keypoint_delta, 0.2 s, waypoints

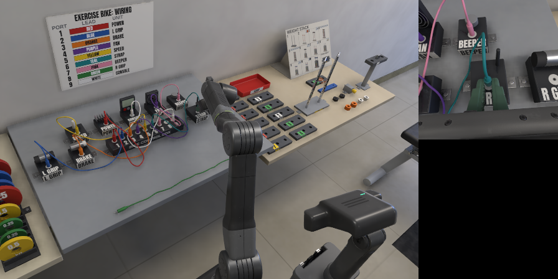R 65 914 1193, -39 76 52, 80 0 60, 11. Base. Camera 974, 8 68 73, 99 -12 0

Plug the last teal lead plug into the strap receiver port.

R499503501509501504492501492 B500500500
